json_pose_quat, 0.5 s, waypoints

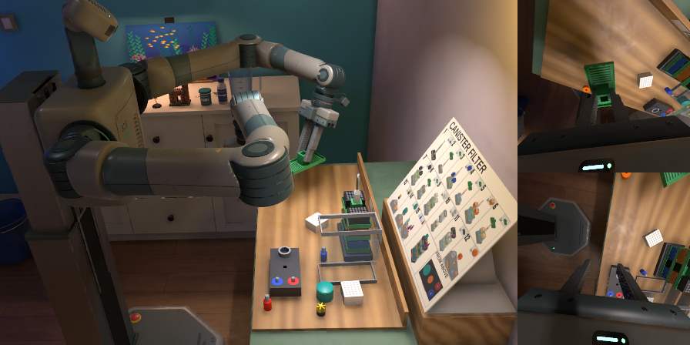R 435 -40 990, 0 0 -100, 100 0 0, 63. L 585 220 958, -33 -24 -91, 60 -80 -1, 28. Base. Camera 513 -1119 1720, -5 85 -52, 100 2 -5
{"right": {"position": [0.435, -0.040, 0.990], "rotation": [0.001, -0.706, -0.709, 0.002], "gripper": 0.063}, "left": {"position": [0.585, 0.220, 0.958], "rotation": [0.062, 0.929, 0.307, -0.198], "gripper": 0.028}, "base": [0.000, 0.000, 0.000]}

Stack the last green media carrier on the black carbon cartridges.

{"left": {"position": [0.640, 0.063, 1.062], "rotation": [0.123, 0.789, 0.578, -0.168], "gripper": 0.025}}
